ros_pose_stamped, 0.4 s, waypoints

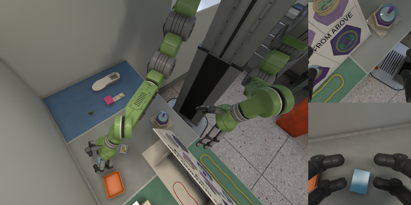R 711 -167 842, 54 -22 -81, -38 -93 0, 36, tips 18 -26 131, 18 26 131, -18 26 131, -18 -26 131. L 370 112 1007, 19 -36 -91, -87 -50 1, 126, tips 18 74 147, 18 -74 147, -18 -74 147, -18 74 147. Base. Camera 700 59 1553, -46 -25 -85, -60 79 9
right_pose: {position: {x: 0.7108, y: -0.1666, z: 0.8425}, orientation: {x: 0.934, y: -0.182, z: 0.301, w: 0.060}}
right_gripper: {position: 0.0361}
right_thumb: {thumb_x: 0.0184, thumb_y: -0.0263, thumb_z: 0.1308}
right_index: {index_x: 0.0184, index_y: 0.0258, index_z: 0.1307}
right_middle: {middle_x: -0.0184, middle_y: 0.0260, middle_z: 0.1307}
right_ring: {ring_x: -0.0184, ring_y: -0.0260, ring_z: 0.1308}
left_pose: {position: {x: 0.3697, y: 0.1122, z: 1.0065}, orientation: {x: 0.847, y: -0.490, z: 0.176, w: 0.110}}
left_gripper: {position: 0.1261}
left_thumb: {thumb_x: 0.0184, thumb_y: 0.0740, thumb_z: 0.1466}
left_index: {index_x: 0.0184, index_y: -0.0741, index_z: 0.1465}
left_middle: {middle_x: -0.0184, middle_y: -0.0741, middle_z: 0.1465}
left_ring: {ring_x: -0.0184, ring_y: 0.0741, ring_z: 0.1465}
base: {forward: 0.0000, left: 0.0000, turn_left: 0.000}

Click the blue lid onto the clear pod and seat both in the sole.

right_pose: {position: {x: 0.7103, y: -0.1668, z: 0.8172}, orientation: {x: 0.934, y: -0.182, z: 0.302, w: 0.059}}
right_gripper: {position: 0.0358}
right_index: {index_x: 0.0184, index_y: 0.0259, index_z: 0.1306}
right_middle: {middle_x: -0.0184, middle_y: 0.0261, middle_z: 0.1307}
right_ring: {ring_x: -0.0184, ring_y: -0.0261, ring_z: 0.1307}
left_pose: {position: {x: 0.3696, y: 0.1121, z: 1.0066}, orientation: {x: 0.847, y: -0.490, z: 0.175, w: 0.110}}
base: {forward: 0.0001, left: -0.0001, turn_left: 0.000}
